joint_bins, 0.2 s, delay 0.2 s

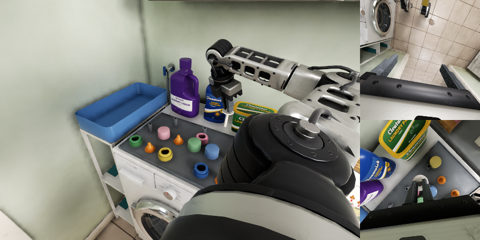R joints 100 115 -93 101 -112 104 109, 173 -650 191, -20 -28 -94, -80 60 -1, 13. L joints 152 29 -120 90 -39 97 -130, 379 140 450, 0 0 -100, 0 100 0, 110. Torso joints 470. Base. Head -63 34. Camera 80 -79 512, 37 -74 -57, -89 -45 0

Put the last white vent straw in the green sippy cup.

116 152 133 127 133 117 115 21 127 129 128 130 127 126 129 255 130 128 128 128 128 128
